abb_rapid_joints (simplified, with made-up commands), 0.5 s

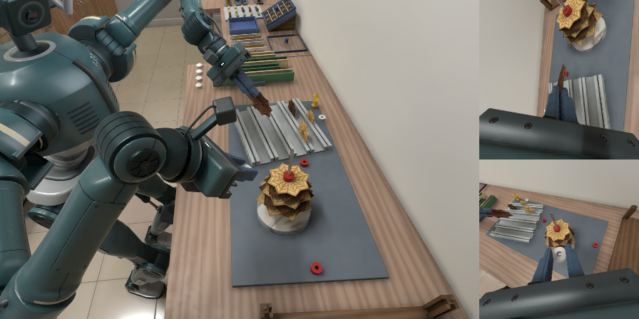R joints 71 52 -36 105 -94 85 1, 523 -208 294, 51 51 -70, 71 -70 1, 23. L joints 127 43 -114 121 70 -53 -7, 507 102 239, 69 -26 -68, -70 -1 -71, 4. Torso joints 338. Base. Camera 568 -501 635, -12 67 -73, 99 13 -4
T_ROB_R: MoveAbsJ [71.2,51.8,-35.7,104.8,-93.5,84.8,0.6], v10, fine, tool0;
T_ROB_R: g_MoveTo 22.7;
T_ROB_L: MoveAbsJ [126.8,43.2,-114.3,121.2,69.7,-53.2,-6.6], v10, fine, tool0;
T_ROB_L: g_MoveTo 3.5;
Set_torso [337.8];
Set_base [0.0,0.0,0.0];

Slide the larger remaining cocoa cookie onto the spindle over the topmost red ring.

T_ROB_R: MoveAbsJ [78.9,46.8,-37.0,100.6,-93.8,89.5,3.2], v100, fine, tool0;
T_ROB_R: g_MoveTo 20.0;
T_ROB_L: MoveAbsJ [119.2,33.0,-110.7,119.6,37.4,-52.5,10.1], v200, fine, tool0;
T_ROB_L: g_MoveTo 6.2;
Set_base [0.0,0.1,0.0];
